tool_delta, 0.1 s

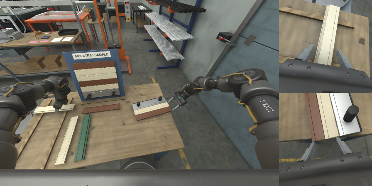R 270 660 439, -53 84 -15, -28 0 96, 68. L -651 642 413, -58 81 -7, -12 0 99, 76. Base. Head 0 49. Camera 678, 0 75 66, 100 0 0

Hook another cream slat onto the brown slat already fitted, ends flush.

R500500500 L495500507500500500460 B500500500
